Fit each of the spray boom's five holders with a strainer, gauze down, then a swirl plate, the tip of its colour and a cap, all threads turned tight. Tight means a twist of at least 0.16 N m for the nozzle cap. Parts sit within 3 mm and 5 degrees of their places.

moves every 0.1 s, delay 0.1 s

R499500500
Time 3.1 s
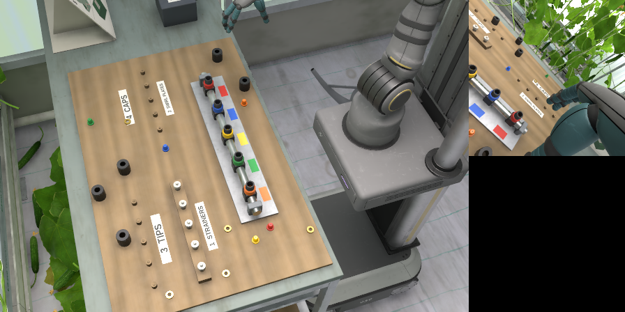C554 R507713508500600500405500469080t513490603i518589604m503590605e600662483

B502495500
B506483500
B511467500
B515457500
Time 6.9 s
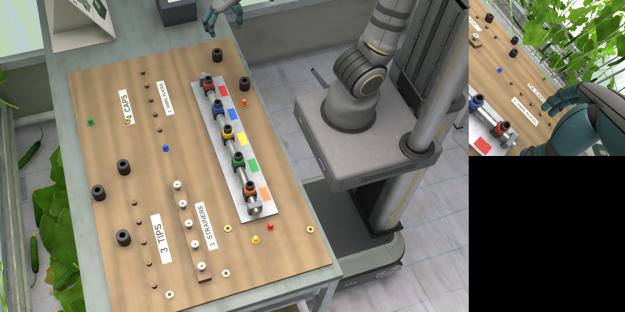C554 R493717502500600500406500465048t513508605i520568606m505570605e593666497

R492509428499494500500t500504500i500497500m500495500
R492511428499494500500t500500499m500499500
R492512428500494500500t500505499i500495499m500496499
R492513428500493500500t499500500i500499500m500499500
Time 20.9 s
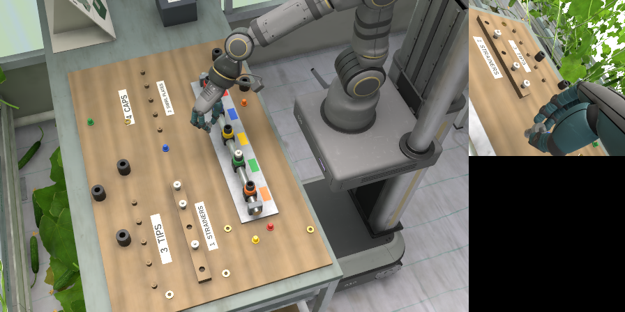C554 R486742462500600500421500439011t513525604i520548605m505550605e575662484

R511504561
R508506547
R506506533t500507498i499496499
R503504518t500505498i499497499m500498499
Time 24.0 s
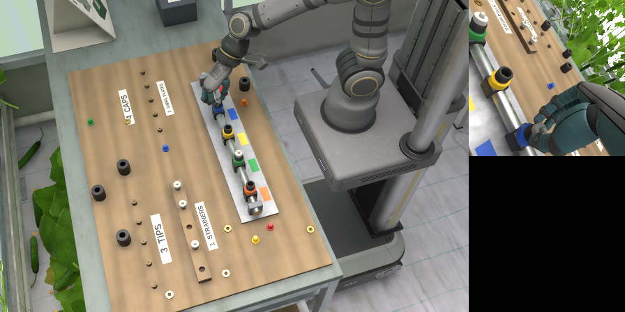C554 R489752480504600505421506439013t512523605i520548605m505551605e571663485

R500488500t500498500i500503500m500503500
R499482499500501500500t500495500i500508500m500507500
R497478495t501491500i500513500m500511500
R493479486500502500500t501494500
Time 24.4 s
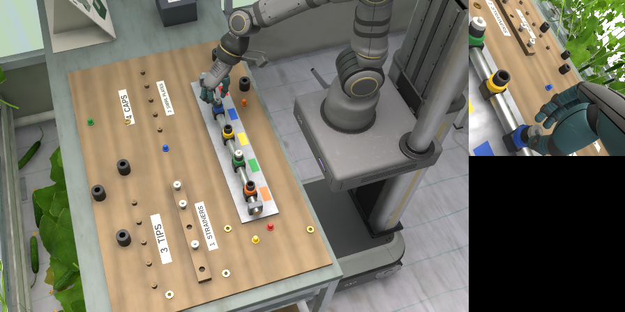C554 R488748480504600505421506439022t512520605i520554605m505555605e574663485

R488483474
R482490460499503501500i500503500
R477497449499504501500
R474503442498505502500
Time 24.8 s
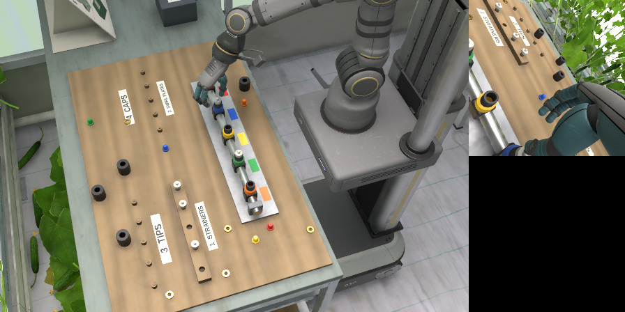C554 R484743469504600505419506442035t513515605i520563605m505563605e573663484

R473508439498505502500
R473513439498505502500
R473517439498505502500
R474520440498506502500
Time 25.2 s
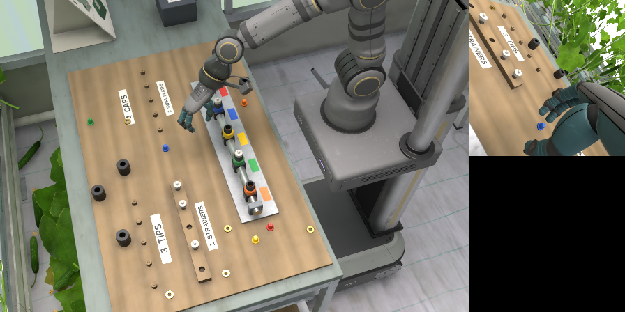C554 R476746451502600503416504446035t513515605i520563605m505563605e562664480

R475523442497505502500
R477526447498505502500
R480527454
R485523466499502501500
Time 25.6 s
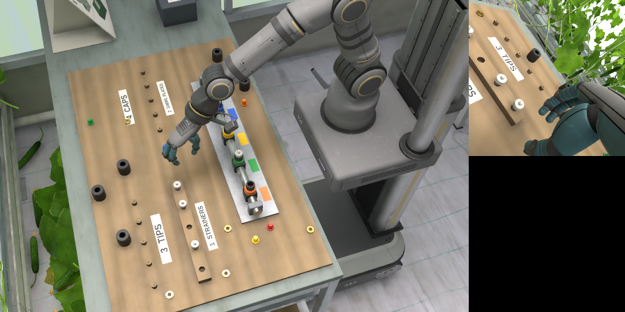C554 R467755430501600501412501452035t513515605i520563605m505563605e551669472

R490517478
R494510490499501501500
hold
hold
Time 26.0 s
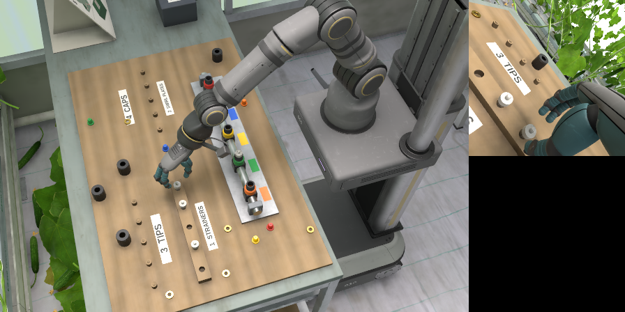C554 R465759424500600500412500453035t513515605i520563605m505563605e547671467

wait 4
R500499501
hold
hold
R500504501t500506500i500495500m501496500
R500508501
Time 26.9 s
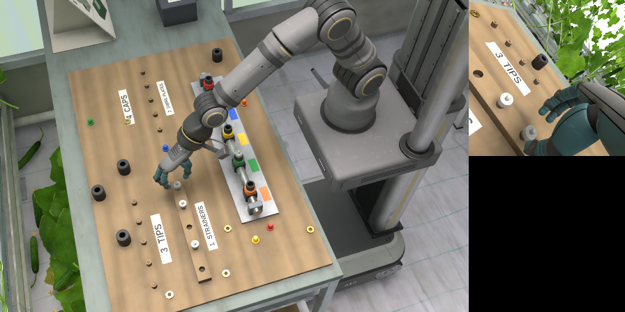C554 R465760424500600500412500453034t513516605i520562605m505562605e547671467

R500511502t500506500i500495500m500496500
R500511502500501500500t500506500i500495500m500496500
R500509502t500505500i500495500m500496500
R500507501t500505500i500495500m500496500
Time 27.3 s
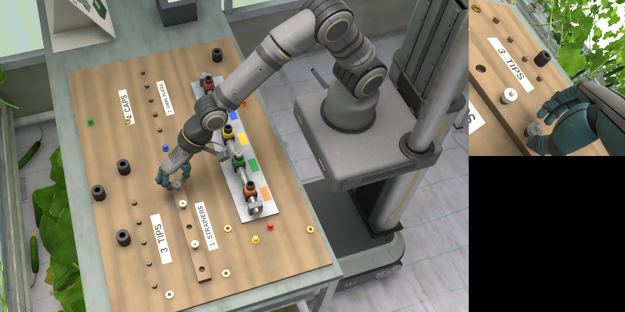C554 R465763424500600500412500453019t513524605i520555605m506556605e546672467

Rt500505500i500495500m500496500
Rt500505500i500495500m500496500
Rt500501500i500498500m500496500
R499499500i500500499m500495500
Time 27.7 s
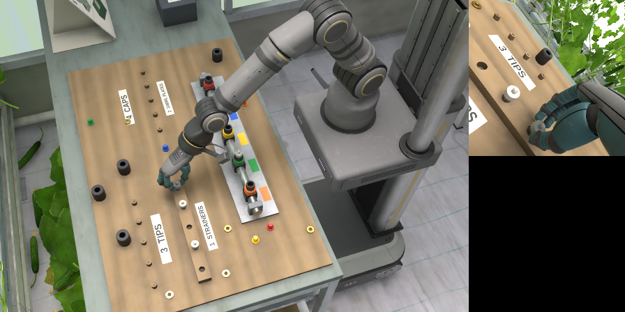C554 R465764424500600500411500454013t513526605i520552606m505553605e545673467

R499495500m500495500
R500489501t500507498i499496499m500500499
R501483505t501512497i499494499m500499499
R502480510t500509498i499496500m500500499
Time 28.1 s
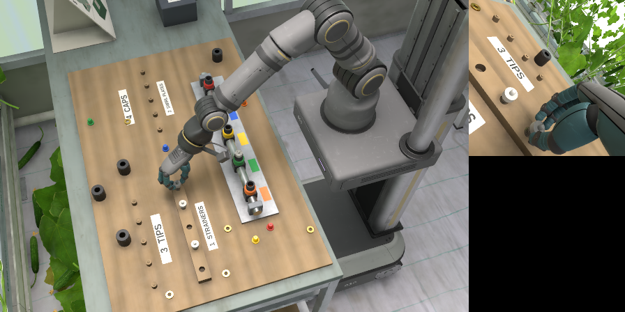C554 R465761425500600500411500454012t512527605i520552605m506552605e546672467

R505478524t501508498i499495499m500498499
R508476538m500497499
R511475552i499494498
R514476560
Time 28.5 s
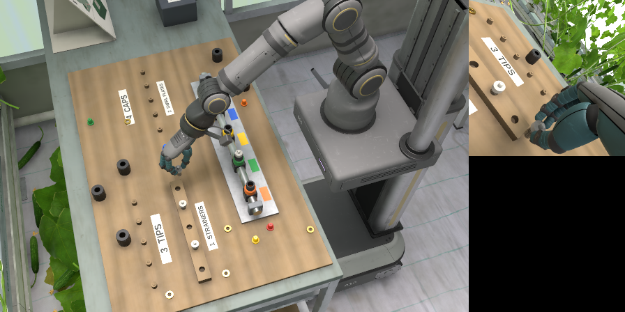C554 R467754435500600500411500454011t512528605i520552606m506552605e552667474

R515478564t501509497m499496498
R515480565t502510497i499494498
R515483565t502511497i499493498
R515485566
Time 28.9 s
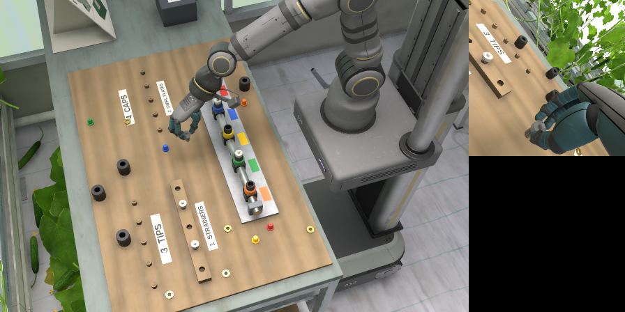C554 R473746459500600500411499454011t512528605i520552606m505551605e563664482

R515487567
R515489567
R515491567
R515494566
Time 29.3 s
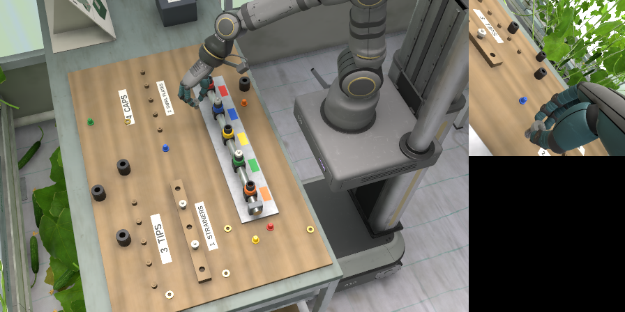C554 R477743479500600499411499454011t512528605i520552606m505551605e569663484

R515499563
R513502557
R510505544501500499500
R506505530
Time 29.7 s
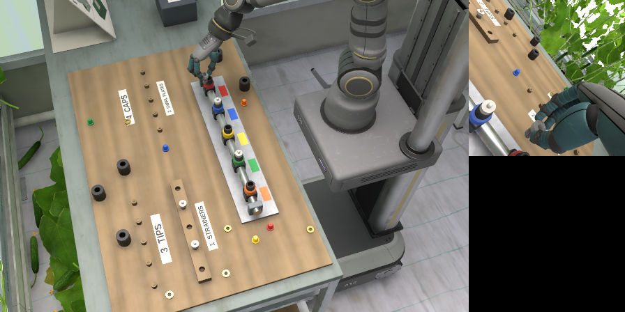C554 R482743500500600500412500453011t512528605i520552606m505551605e569663487

R503504516
hold
hold
hold
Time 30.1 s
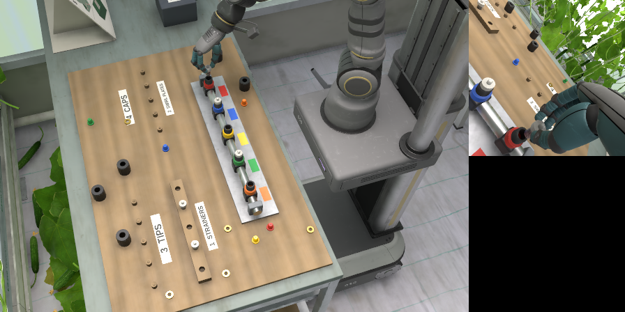C554 R482744502500600500411500453011t512528605i520552606m505551605e568663487

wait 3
R499500499
hold
hold
R499504500496500499500
R499508501492499499500
R499511502492500499500t502510497i498492497
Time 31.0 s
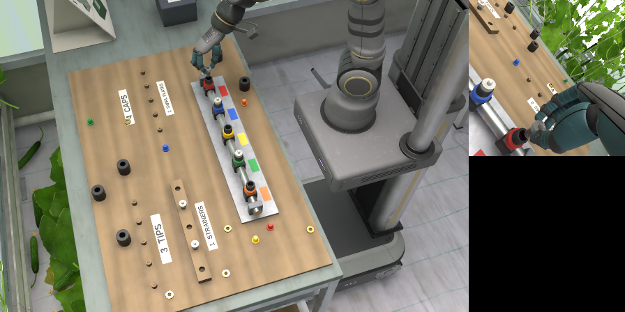C554 R482745502501600497412500453011t512528605i520552606m505551605e566663488

R499512501495500499500
R500512500
R500513500
R500512500
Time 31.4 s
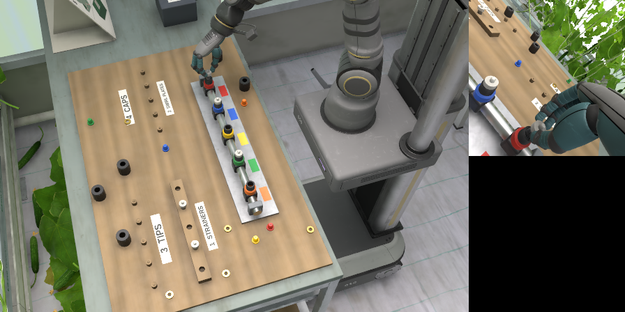C554 R482749502502600492412498453011t512528605i520551605m505551605e563664489

R499510500
R499507500
R499505500
Rm500498499
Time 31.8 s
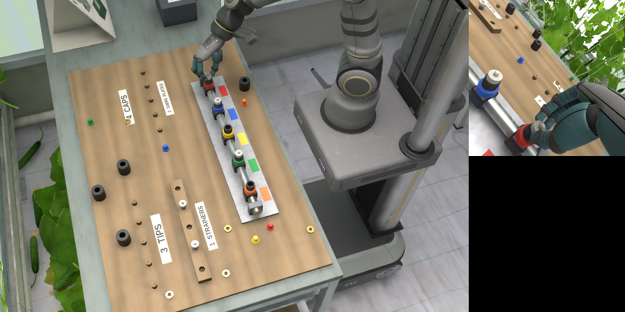C554 R482752502502600493412498453011t512528605i520551605m505551605e561664489

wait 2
Rt502508498i499494498m500498500
R499501500500501500500t501503500i500498500m500499500
R499500500t500499500i500501500m500501500
R500499500t500499500i500501500
R500494500t500498500i500502500m500502500
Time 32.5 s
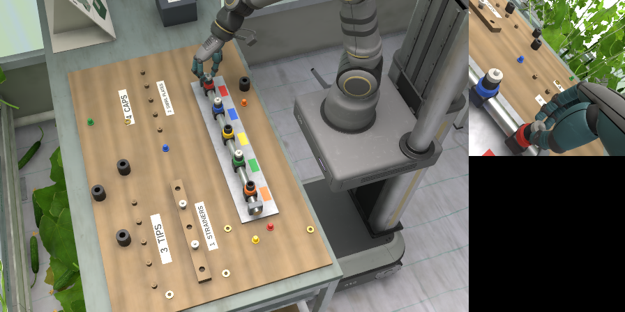C554 R482752502502600493411498454013t512526605i520552606m505552605e561664489

R500488499t500498500i500503500m500503500
R499482497t500494500i500506500m500506500
R498478491t500489499i500510499m500511500
R496479477t501491499m500508500
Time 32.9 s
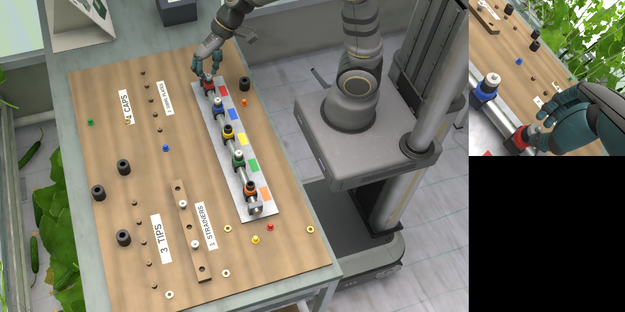C554 R482748502502600493411498454021t512522605i520557606m505556605e564664488

R493481461501499500500i500505500
R491486446501498500500
R489491436
R489495431501498501500
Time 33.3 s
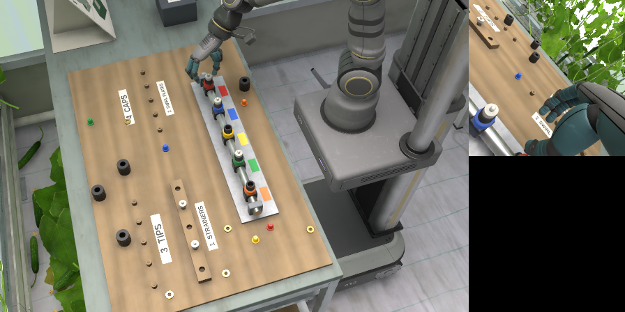C554 R480742486502600494412499453035t513515604i520564605m505563605e569663485

R489499429501498501500
R489502428502497501500
R489504429
R488507429502497501500
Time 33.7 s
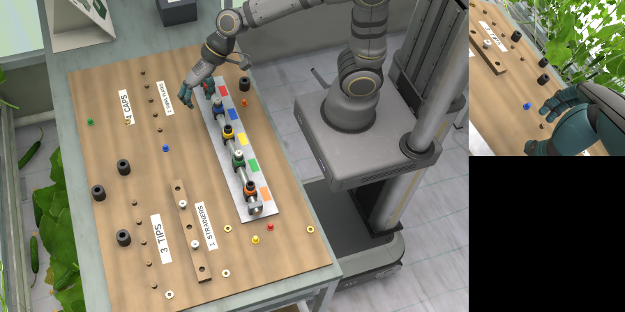C554 R477742465501600496413499451035t513515604i520564605m505563605e568663483

R488509429
R489512429501497501500
R489514430
R489519432501497501500
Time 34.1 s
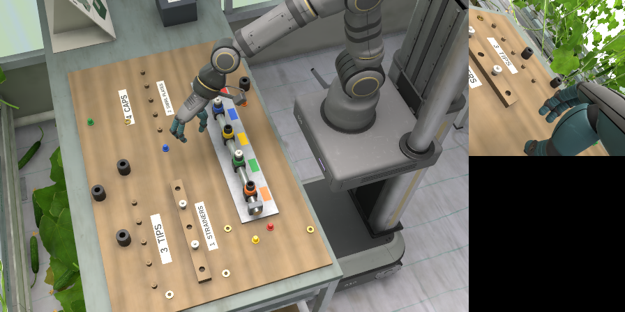C554 R474745442501600498414500448035t513515604i520564605m505563605e560665479

R489523434
R490527439501498501500
R492528447
R494525461
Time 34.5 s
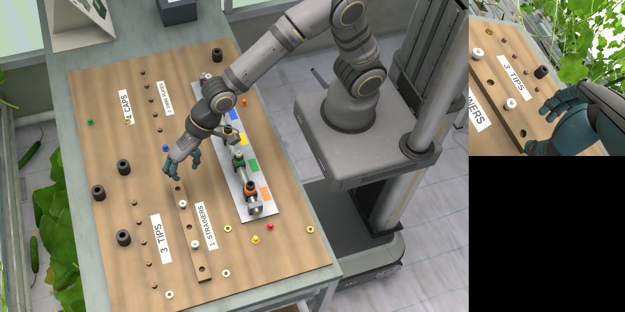C554 R470753420500600499416500446035t513515604i520564605m505563605e550670469

R496519474500500500500
R498511487
R499505495
hold
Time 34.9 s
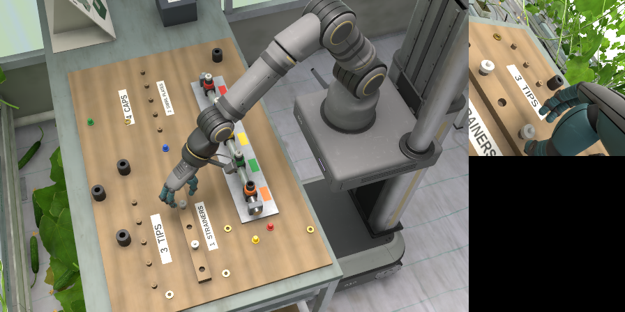C554 R469759411500600500416500446035t513515604i520564605m505563605e546673464

hold
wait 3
R500499502
hold
hold
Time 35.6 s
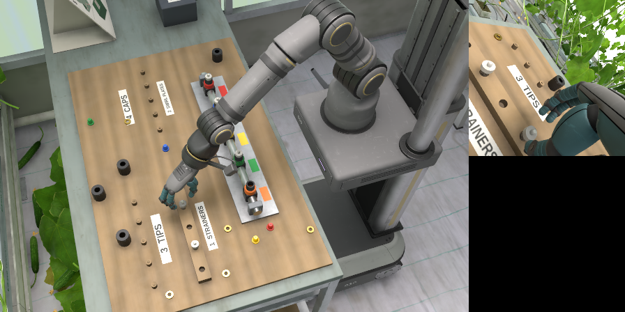C554 R469759411500600500416500446035t513515604i520564605m505563605e546673464

hold
R499504501t500503500i500497500m501498500
R499508501t500505501i500495500m501496501
R499511501i500495500
R500512501t500504500i500495500m500495500
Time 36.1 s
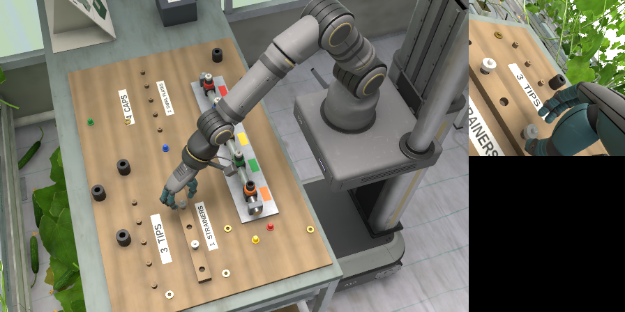C554 R469761411500600500416500446028t513519605i520559605m506560606e546673464

R500510501500499501500t500506500i500494500m500494500
R500508501i500494500m500494500
Rt500505500i500494500m500495500
R500501500500500500500t500505500i500494500m500494500
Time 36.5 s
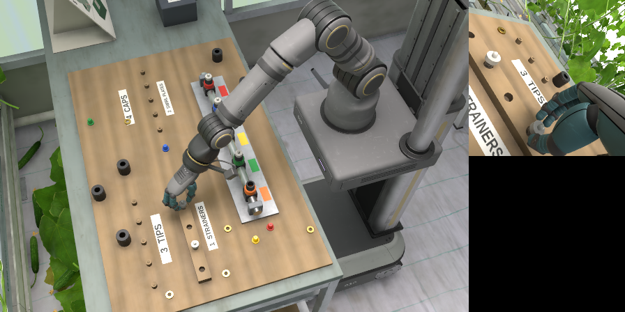C554 R469764411499600500416499445016t513524605i520553606m506554606e545674464

Rt500505500i500494500m500494500
R500499500t500500499i500499500m500494500
R499494501t500504499i500497499m500498499
R500489502t501509497i499496498m499498498
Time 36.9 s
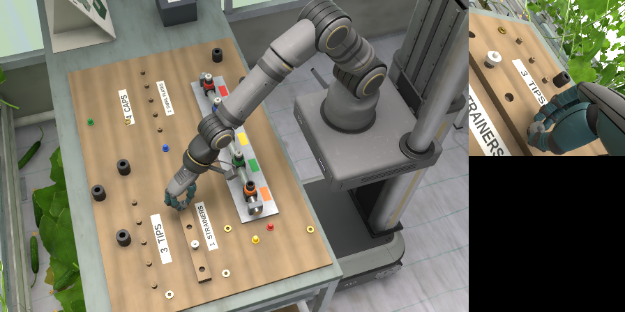C554 R469763411500600500416500445013t513524605i520550606m506550606e545674463

R501482504t501512497i499495498m499497498
R505479509t501509498i499496499m500497499
R511474521m500497499
R518471534m500497498
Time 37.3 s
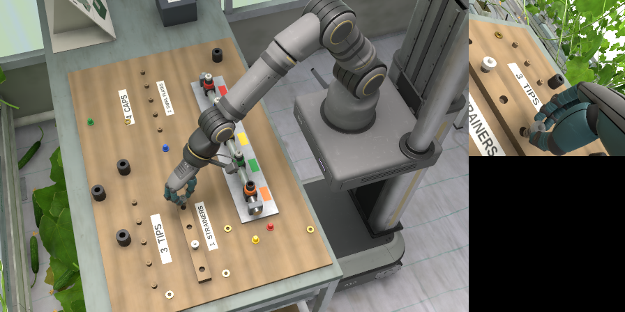C554 R470758414499600500416499445011t513526605i520551606m506550606e548671467

R524470545t501508498i499494498
R528471552t501509498m500496498
R530474556t501510497
R531477558t501511497
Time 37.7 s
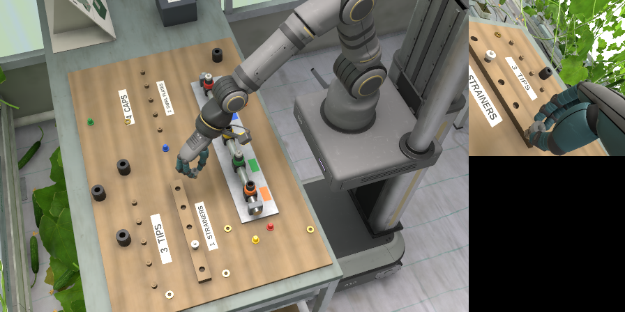C554 R479748430499600500416499445011t513526605i520550606m506550605e562664477

R532482559
R532487559i499494498e549496521
R530493556
R527498551
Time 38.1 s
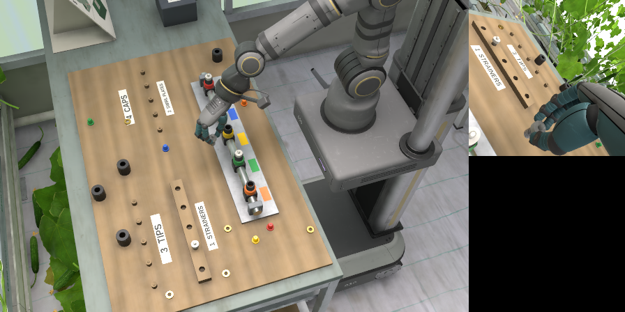C554 R489743449499600500416499445011t512526605i521550606m506550605e578662485

R521503540
R514505528
R507505515
hold
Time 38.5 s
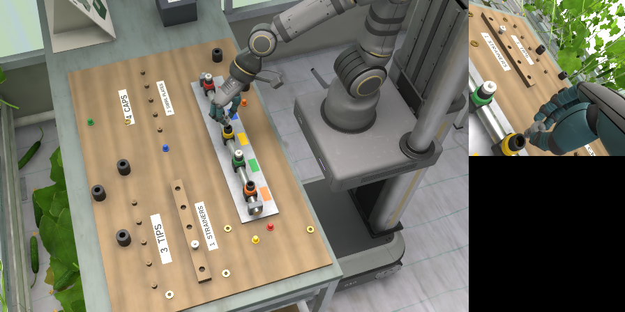C554 R495744460499600499416499445011t512526605i521550606m506550605e585663488

R500501502
Rt503511497i498494498
hold
hold
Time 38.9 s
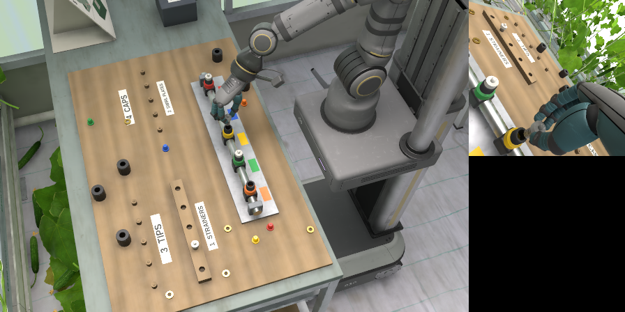C554 R495744460500600500416499445011t513526605i520550606m506550605e585663488

hold
hold
R499500500
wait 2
R498504500498500498500
R498508500497501497500
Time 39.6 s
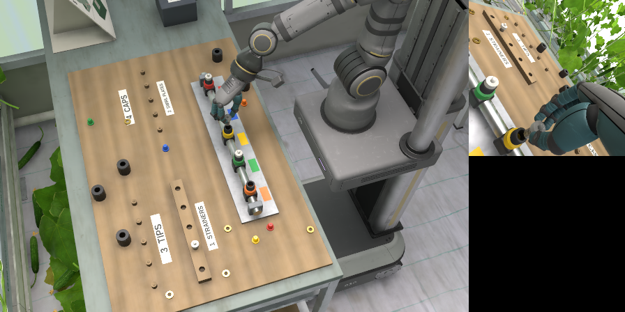C554 R495744460500600500416499445011t513526605i520550606m506550605e585663488

R498511500497501497500
R499512500
R500512500499500499500
R500513501
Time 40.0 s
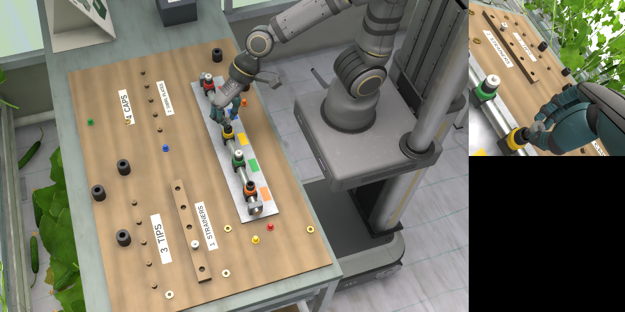C554 R495747460502600497416500446011t513526605i520550606m506550605e582663488

R499512501
R499511500
R499508500
R500505500
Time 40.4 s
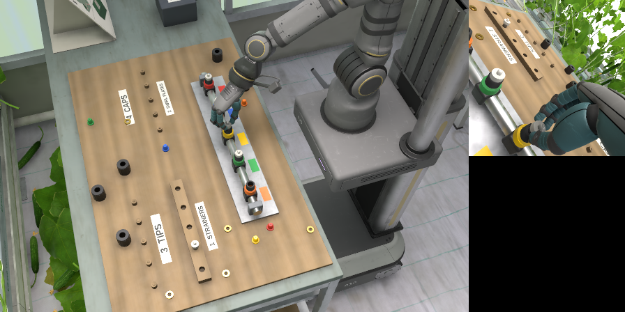C554 R495751460503600497416501446011t513526605i520550606m506550605e579663488

hold
R500501500
hold
hold
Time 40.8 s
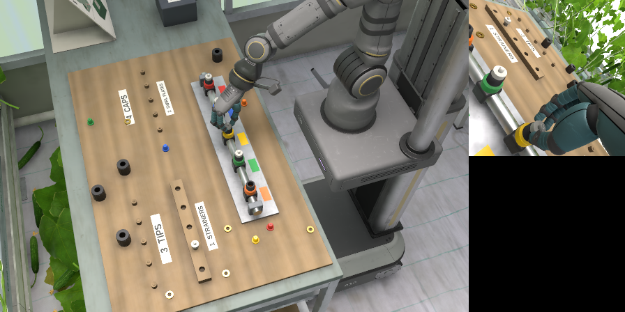C554 R495752460503600497416500446011t513526605i520550606m506549605e579662488

R499501500t500505499i499497499m500498500
R499500500500501500500t500501500i500500501m500500501
Rt500499500i500501500m500501500
R499499500t500499500i500502500m500503500
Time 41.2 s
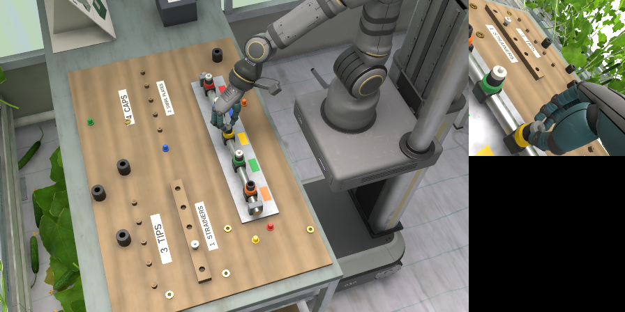C554 R495752460503600496416500446012t513525605i520551606m506549605e579663488

R499494500t500498499i500502499m500503499
R499487499t500498500i500503500m500503500
R499481497t500493499i500509499m500509500
R498478493t500491500i500511500m500511501
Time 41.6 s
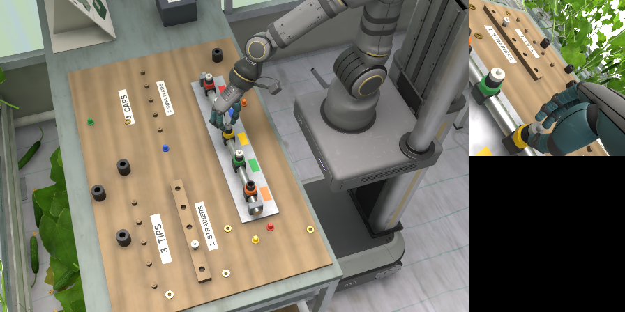C554 R495750460503600496415500447018t513523605i520554606m506553605e581663488

R495479480500499500500t500493500
R490481466500498500500
R486487450501497500500
R484492439501496500500
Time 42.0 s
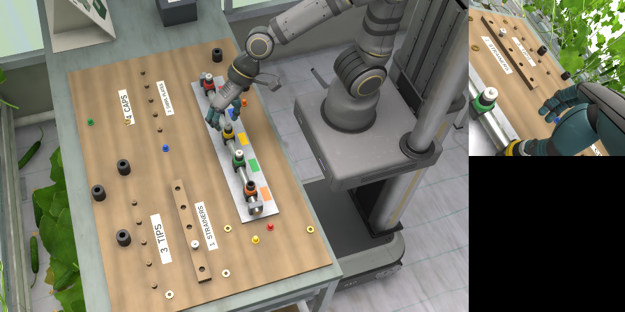C554 R493742451503600497416501445036t513515605i520564606m506563606e580663486

R483497433501495501500
R483501431500495501500
R482505431500494501500
R483508431500494501500
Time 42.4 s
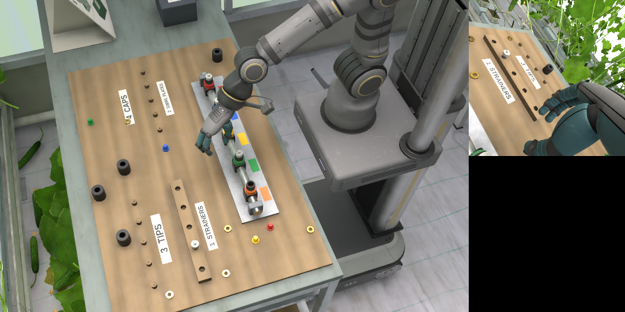C554 R488742431502600499419501441036t513515605i520564606m506563606e569663480

R483512432500494501500
R483515433500495501500
R483520434500495501500
R483525437500495501500
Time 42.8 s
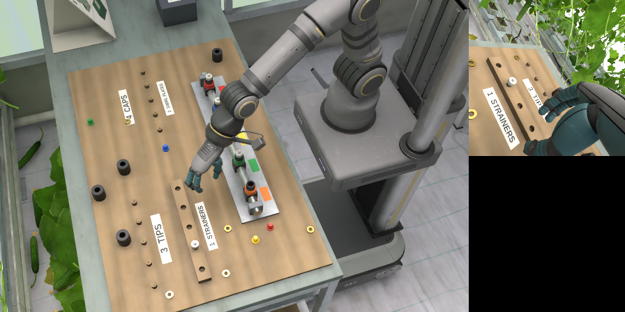C554 R483746408502600500423501436036t513515605i520564606m506563606e555667469

R485529443500496501500
R487531451500497501500
R491528465500498501500
R493522478
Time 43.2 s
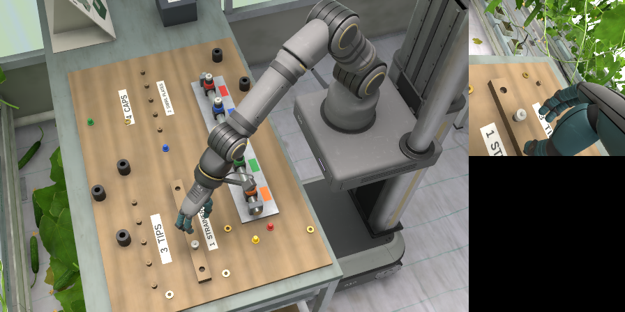C554 R479755389501600500426501433036t513515605i520564606m506563606e546676457

R496513490500499501500
hold
hold
hold
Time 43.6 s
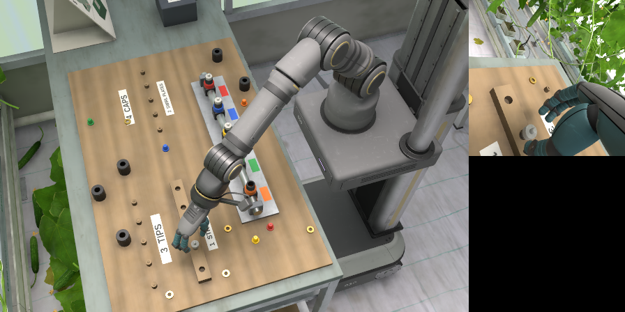C554 R477760385501600501427501432036t513515605i520564606m506563606e544678454

R500499501
hold
hold
R500499501
hold
R500499501
R500499501
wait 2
R500503501t500507500i500494500m500494500
R500507501500500501500
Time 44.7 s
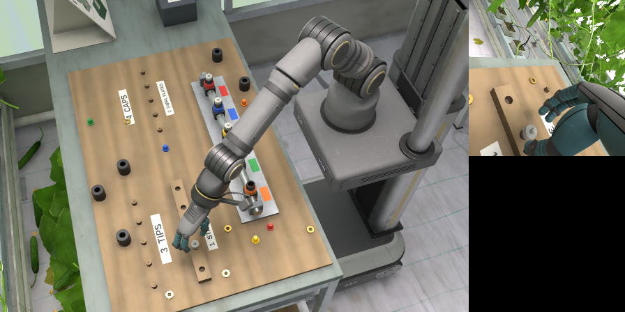C554 R478760385500600500427501432036t513515605i520564606m506563606e544678455

R500510501t500507500i500494500m500494500
R500511501t500506500i500494500m500494500
R500509501t500505500i500494500m500494500
R500507501t500504500i500493500m500494500
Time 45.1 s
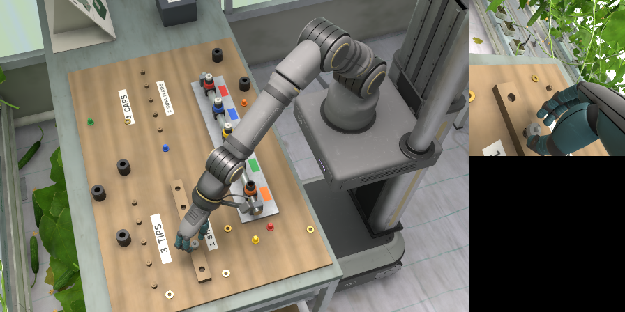C554 R478763385500600501427500432020t513523605i520556606m506555606e544679454

R499503501499500500500t500505500i500493500m500494500
Rt500505500i500493500m500494500
Rt500503499i500498499m500498499
R500499500t501507498i499496498m499498498
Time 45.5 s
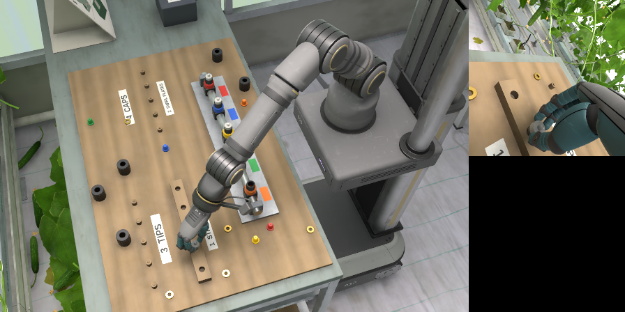C554 R478764385500600500427500432012t513525605i521550607m506549606e544679454

R500494500t501511496i498495497m499497497
R501487501
R503481504t501511497i498493498m500496499
R507476509i499492498
